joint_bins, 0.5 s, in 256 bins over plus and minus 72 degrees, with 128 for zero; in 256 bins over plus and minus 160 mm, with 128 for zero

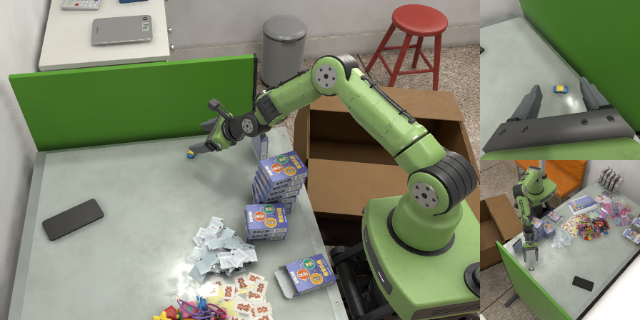R joints 61 67 26 85 5 -21 143, 483 -445 840, 63 -48 -61, -48 -86 18, 74. Torso joints 196. Camera 545 588 1836, -12 -68 -73, -99 16 1

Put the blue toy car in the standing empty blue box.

125 136 136 114 141 132 151 200 128
